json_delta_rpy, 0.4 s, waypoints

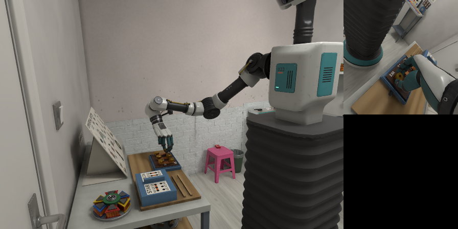R 401 -401 68, 1 0 -100, -13 99 0, 18, tips 14 30 124, 23 63 125, 6 64 126, -10 43 56, -22 42 51. Base. Camera 832 555 493, -43 -88 -23, -90 44 -3

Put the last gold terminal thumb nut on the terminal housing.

{"arm": {"position": {"x": 0.6, "y": 0.3, "z": -6.6}, "rotation": {"roll": -0.4, "pitch": 0.3, "yaw": -21.6}, "grip": 0.03, "thumb": {"thumb_x": 0.0, "thumb_y": 6.9, "thumb_z": -1.8}, "index": {"index_x": -0.3, "index_y": -2.2, "index_z": -0.6}, "middle": {"middle_x": -0.3, "middle_y": -5.6, "middle_z": -2.1}, "ring": {"ring_x": -0.1, "ring_y": 0.3, "ring_z": -0.2}, "little": {"little_x": 0.5, "little_y": -0.5, "little_z": 0.6}}, "base": {"forward": -0.1, "left": 0.2, "turn_left": 0.0}}
